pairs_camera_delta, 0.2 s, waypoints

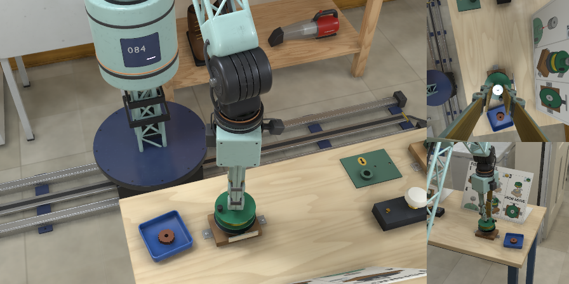R 48 112 1128, 1 67 75, -2 75 -67, 29. Camera 1052, -1 -67 -75

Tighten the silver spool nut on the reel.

position x=+0 y=+0 z=+0 rotation rx=+0.0 ry=+1.0 rz=+1.2 grip=+17
